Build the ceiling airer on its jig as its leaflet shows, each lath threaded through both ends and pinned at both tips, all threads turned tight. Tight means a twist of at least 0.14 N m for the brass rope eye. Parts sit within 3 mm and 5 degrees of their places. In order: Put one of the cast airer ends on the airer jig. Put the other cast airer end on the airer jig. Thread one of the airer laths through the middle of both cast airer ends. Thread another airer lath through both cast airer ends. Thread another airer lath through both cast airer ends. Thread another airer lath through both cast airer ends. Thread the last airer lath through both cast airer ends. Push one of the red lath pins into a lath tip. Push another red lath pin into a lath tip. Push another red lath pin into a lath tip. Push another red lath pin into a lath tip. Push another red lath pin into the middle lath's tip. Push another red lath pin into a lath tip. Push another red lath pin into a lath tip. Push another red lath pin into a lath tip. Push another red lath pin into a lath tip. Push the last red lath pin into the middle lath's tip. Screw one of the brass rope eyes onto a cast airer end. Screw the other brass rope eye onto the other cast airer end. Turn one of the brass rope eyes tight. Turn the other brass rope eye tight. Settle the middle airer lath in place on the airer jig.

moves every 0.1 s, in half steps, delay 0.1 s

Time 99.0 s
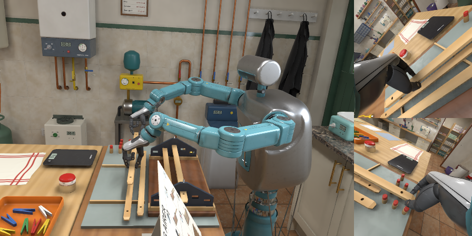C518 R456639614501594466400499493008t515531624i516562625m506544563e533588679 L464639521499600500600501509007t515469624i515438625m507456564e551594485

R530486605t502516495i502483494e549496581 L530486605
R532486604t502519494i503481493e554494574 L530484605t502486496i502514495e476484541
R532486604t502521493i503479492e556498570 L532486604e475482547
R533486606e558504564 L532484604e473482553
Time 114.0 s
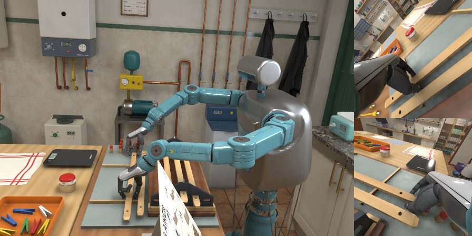C518 R457656581504586450400500492014t515527624i516567626m506544574e527596660 L465655489500600500600500508014t515474624i515433626m506457574e560599476

Rt500502500i499497500 Lt500497500i500504500
Rt500504500i500495500 Lt500495500i500506500
Ri500495500 Lt500495500
Rt500504500 Lt500497499i500505499
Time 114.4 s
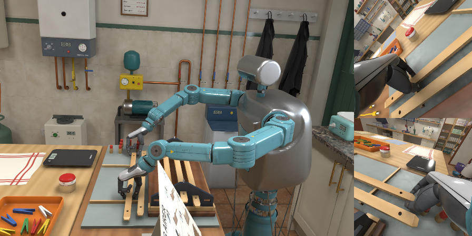C518 R457656581504586450400500492011t515529624i515564626m506544574e527596660 L465655489500600500600500508010t515471624i515436626m506457574e560599476

Rt501506499i501493498 Lt501489497i502513496m500500497
Rt502517494i503481493m500500497 Lt502481494i503520493
R500496500t503526490i505473488 L500496500t502482494i503517493m500500497
R500478500t502523491i504477490m500500497 L501476502t502481494i503517494m500500497
R499456506t502522492i504477491m500500497 L499456506t502483495i503516494m500500497
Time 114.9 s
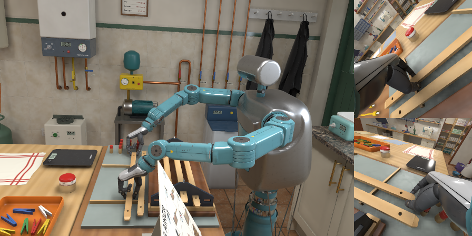C518 R457655581504586450400500492007t515531624i515562625m506544571e527596660 L465654489500600500600500508007t515470624i515439625m506457571e560599476

R501446524m500500497 L499446526t501482494i503518494m500500497
R503450550m500500497 L502450552m500500497
R503470580t502521493i504479492m500500497e518476567 L502468582i502517494m500500497e482476516
R505488602t502519494i504480493m500500497 L503488603t502483495i503517494m500500497e477482525
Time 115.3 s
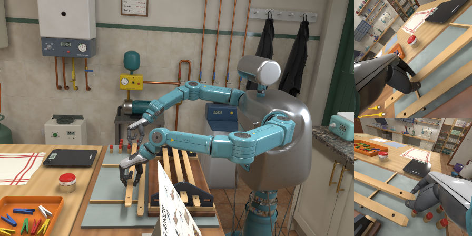C518 R457645589503586450400500492007t515531624i515562625m507544568e528591666 L465644496500600500600500508007t515469624i515438625m506456568e559595476

R505498612t502518494i503481493m500500497 L505498612t502485496i503516495m500500497e473486531
R505498612t501517495i502482494m500500497 L506500614i503515495m500500497
R506500611t501516495i502483494 L503498613t501486496m500499498
R506500611t502515496i503484495m500501498 L503498613t501487497i502513496m500499498
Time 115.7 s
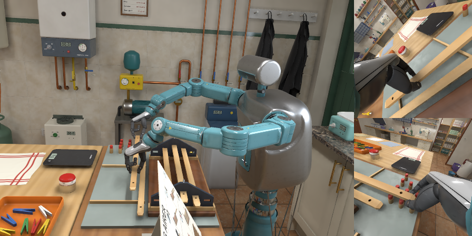C518 R458644612503586450400500492008t515531624i515562625m507544564e534590683 L466644519500600500600500508007t515469624i516438626m506456564e554592482

R505500612t501514496i502485495 L504498615t501488497i501512496
R505498612i502486495e540510555 L505498612t501489497i501511496e464492558
R505498612502500499500t501513497i502487496 L505500612t501490497i501510497e462490569
R505498612t502512497 L503498613t501491497i501509497
